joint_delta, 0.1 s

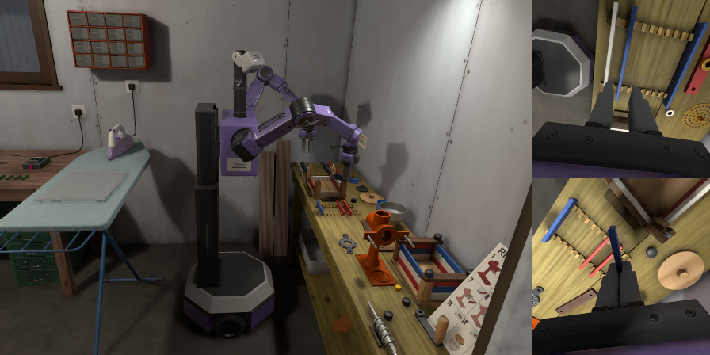R joints 134 22 34 89 -22 -75 90, 548 -176 151, 0 0 -100, 56 83 0, 6. L joints 158 28 10 117 -24 -58 -48, 449 273 138, 1 0 -100, 100 0 1, 24. Torso joints 659. Base. Camera 10 -1675 760, 10 92 -38, 100 -9 4

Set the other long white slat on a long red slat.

R496496537532476501432494 L514548412540426550461500 B500500500
